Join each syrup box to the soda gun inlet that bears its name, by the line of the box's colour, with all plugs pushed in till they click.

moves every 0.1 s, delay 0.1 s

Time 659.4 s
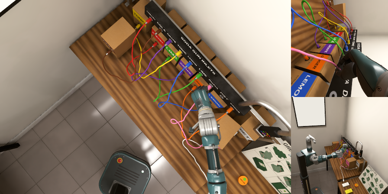C586 R582769272554570547434500575000t515536624i517555625m506543571r490540564l479540557e577725151

R502499502t501510496i501489496m500500497r500500497l500500498
R504500503t500506498i499494498m500500497r500500497l500500498
R506500505i500495498m500500497r500500497l500500498
R507500505m500500497r500500497l500501498
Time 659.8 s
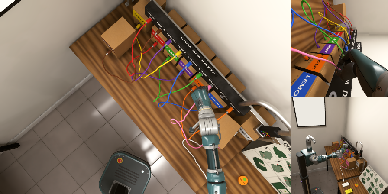C586 R582768273554570547434500575000t516535624i516555625m506544568r490540561l479540555e577726152

Ri501493498m500500497r500501498l500501498
Rt499510497i501491497m500500497r500501498l500501498
Rt500513496i502488495m500501498l500501498
Rt500514496i502487495r500501499
Rt500513496m500501499r500501499
hold
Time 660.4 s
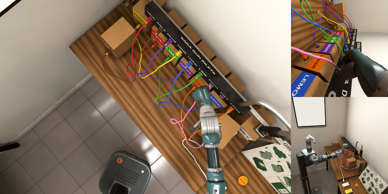C586 R583768274553570547434500575000t517535624i517555625m507545564r490542557l478542551e576727153

R504501501i501488496r499501499
R506501503t499511496i501489496m500500499
R508501505t499510497i501490497r500501499
R511501505t499509498i501492498r500501499
R514502506t498508498i501493498
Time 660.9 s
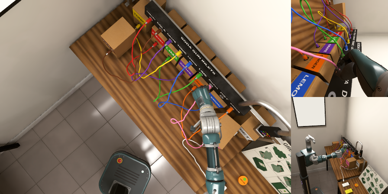C586 R583768274553570547434500575000t518534624i516554625m507545563r490543556l478542551e575728154

R516503506t498508498i501494498
R517504506t498506498i501496498m500500502r500500501
Rt497505499i500498499m500499503r500499502l501499502
Rt497504499i500498499m500499504r500499503
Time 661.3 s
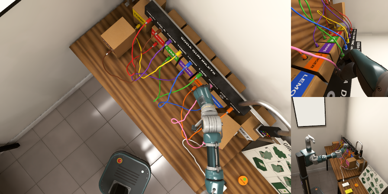C586 R584768275553570548433500574001t518534624i517554625m507545564r490543556l478542551e575729155

Rt497507498i500495498r500499503l501499503
Rt497508498i500494498
Rt497507498m500500501
R508503502t499503499i500497499l500500499e499495500
R501500500t500499500i501500500m500500499r500500499e500490497
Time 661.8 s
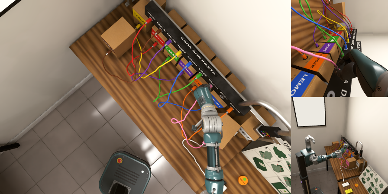C586 R584768275553570548433500574000t518534624i517555625m507544567r490542560l479540554e575729155

R498500499i500501500m500500499e501493497
R498500498t500498500i500502500
R497494497t500498500i499503500
R495485497t500496500i499504500
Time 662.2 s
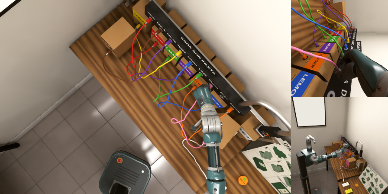C586 R584768275554570547434500575002t519533624i517556625m507544566r490542559l479540553e575726154

R488477496t499493500i499510500m500500502r500500502l500500502
R479473494t498494500l500499504
R476476494t497496500i499507501m500500502
R480482496m500500502r500500502l501499504
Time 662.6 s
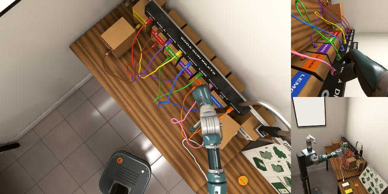C586 R581761274554570547434500575013t518527624i516565625m507544568r490541561l478540555e575722152

R487491498m500500502
Rm500500502r500500502l500500502
Rm500500502r500500502l500500501
R498499499m500500502r500500502
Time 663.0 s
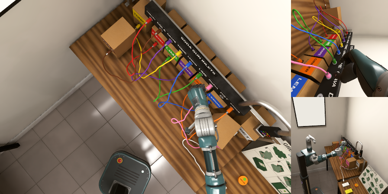C586 R575756273554570547434500575016t515525624i515568626m507544570r490541563l479539559e574718152

Rm499500502
Rm499500502r500499501
Rm500500502r500499501
Rm500500502
hold
Rr500500501
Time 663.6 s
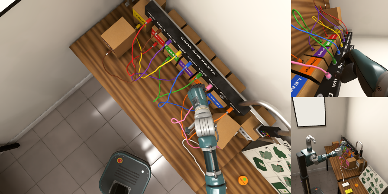C586 R575756273554570547434500575016t515525624i515568626m506543574r490540565l479539560e574718152

hold
R498498496
R497494485500502500500e505491489
R497490471500505499500e509482477
R498486456500508499500e513477466
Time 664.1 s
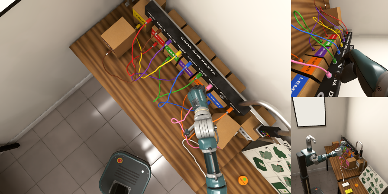C586 R575755270555570546435500576016t515525624i515568626m506543574r490540566l479539560e575717150

R498485446500511500500
R501488442500514500500
R504494441500515500500
R508499442499517500500
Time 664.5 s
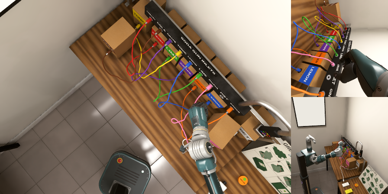C586 R575749248562569538448499585016t515525624i515568626m506543574r490540566l479539560e581708134

R511503443499519500500e511498463
R513507444499521500500
R514509444499522500500
R516510444499522500500
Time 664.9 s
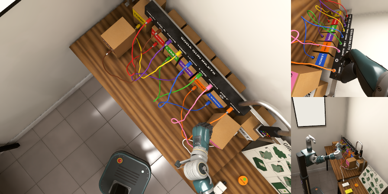C586 R580751225569569521472499596016t515525624i515568626m506543574r490540566l479539560e586707118

R517510444499522500500
R516513446499522500500e507510472
R515516448499522500500e506511475
R514521450499521500500e506518480
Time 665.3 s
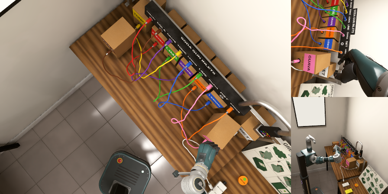C586 R588756199572570498504499600016t515525624i515568626m506543574r490540566l479539560e589712103

R514526452498522500500e508523483
R513531455498522500500
R512535458499522500500
R511539460499522499500
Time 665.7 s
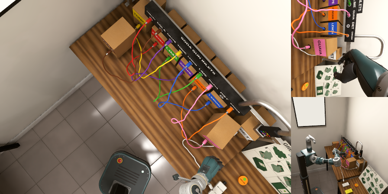C586 R593768180567570477533499594016t515525624i515568626m506543574r490540566l479539560e592721097

R510541462499522499500
R510542463499521500500
R511543463499521500500
R511545464499520500500
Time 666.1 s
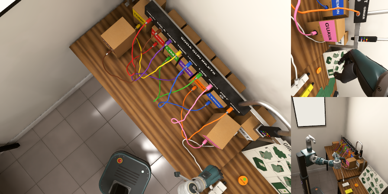C586 R597785165558570458559500580016t515525624i515568626m506543574r490540566l479539560e594728095

R510547466500520500500
R509550470500518500500e502526499
R509552474500516500500
R509553478500513500500
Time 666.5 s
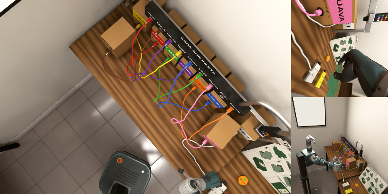C586 R601803153546570445576500565016t515525624i515568626m506543574r490540566l479539560e594735095

R508549482500511500500e501520507
R505539487500508500500
R503526492500505500500
R500512497
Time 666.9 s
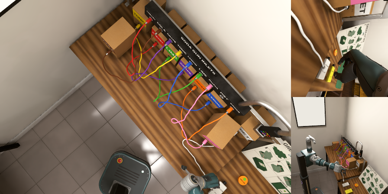C586 R604821146538570439585500553016t515525624i515568626m506543574r490540566l479539560e595743097

R499504499500501500500
hold
R499499499
hold
hold
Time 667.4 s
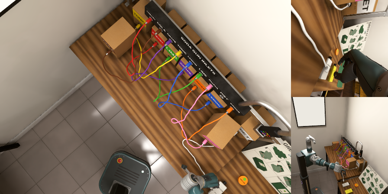C586 R604823145537570438586500552016t515525624i515568626m506543574r490540566l479539560e595744098

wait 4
R499499500
hold
hold
R499501499
R502509494502501501500
R504518487504502502500
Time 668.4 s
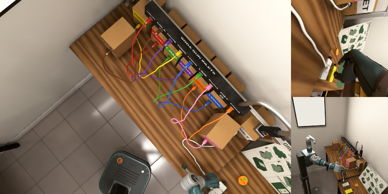C586 R604823145537570439585500552016t515525624i515568626m506543574r490540566l479539560e595744098

R507525482506503503500e498510476
R507527482506502503500
R505524487505501502500
R501519495503500501500
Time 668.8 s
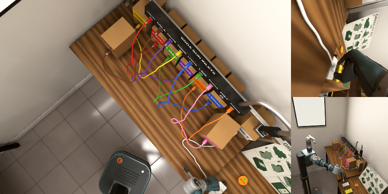C586 R607835138532576443587500549016t515525624i515568626m506543574r490540566l479539560e594748091

R499511499e499507499
Re499506497
R499500499
R499500499
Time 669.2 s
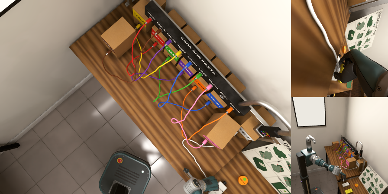C586 R607838138532576444587500549016t515525624i515568626m506543574r490540566l479539560e594750091

hold
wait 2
Rt500505500i500494500
hold
Ri500494500
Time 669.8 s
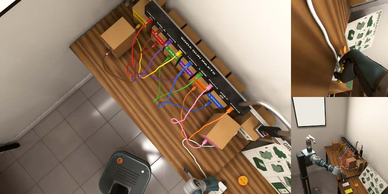C586 R608838138532577444587500549012t515527624i515566626m506543574r490540566l479539560e594750091

Rt499504500i500494500
Ri500494500
Rt500504500i501493500
Rt501512496i502487495m500500499r500500499l500500499
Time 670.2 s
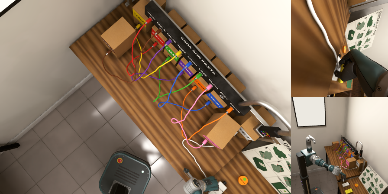C586 R608838138532577444587500549007t515530625i515560626m506543574r490540566l479539560e594750091

Rt503525490i505475488m500500497r500500497l501500497
Rt505535483i507466480
Ri507468482m500500497r500500497
Rt504532486i506469484m500500497r500500497l501500497
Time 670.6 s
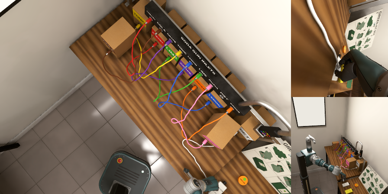C586 R608838138532577444587500549003t515532624i516558625m506544571r490540563l479539557e594750091

Rt503524491i505476489m500500497
Rt502516495i503484494m500500497r500500497
Rm500500497r500500497l500500498
R499492500m500500497l500500498
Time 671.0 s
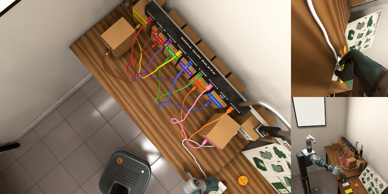C586 R608838138532577444587500549004t515532624i517558626m506544568r491540560l479539554e594750091

R498479502499498500500m500500497r500501497
R498464505498494499500m500500497l500501499
R497451509497489498500
R496444513496485497500m500501498r499501499l500501499
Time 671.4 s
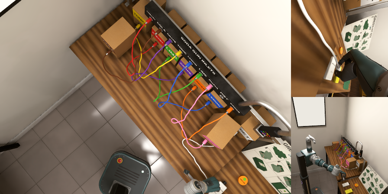C586 R608828139535575444584500554005t515531624i517558626m506544564r491541557l479540552e594748087

R496442516496482496500
R497442518496483496500t503521493i502480492r499501499l500501499
R498443519497485497500t503524491i503477490r500501499
R498443520498487499500t504528489i505474488r500502499
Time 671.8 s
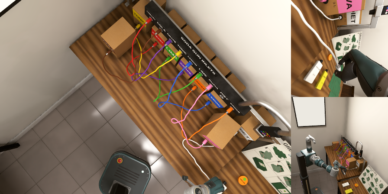C586 R607805147551570451570500572005t515532624i516558626m506545563r490542556l478541551e592744079

R499443520499488499500t504530487i506471485l500501500
R499444523500488500500t505533485i507468483
R498446527500487500500t505534483i507466481
R497451533500485500500t505534484e502489509
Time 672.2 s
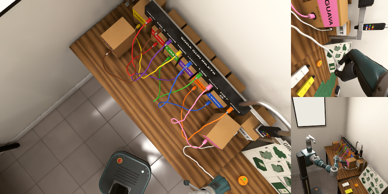C586 R608780157560570461554500584004t516533624i516558625m506545563r490543556l478542551e592741078

R495458538500482500500e503488512
R494466542500480500500e503488514
R493474544501479500500e503491514
R493478545501479500500e502490517
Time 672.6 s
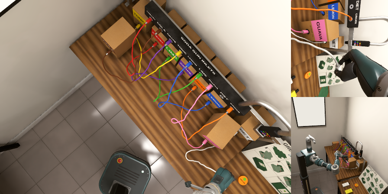C586 R607766175568570478530501595004t516533624i516558625m506545563r490543556l478542551e593736085

R493480545501479500500
R493479545501479499500
R493479545501479500500
R494481545500478500500
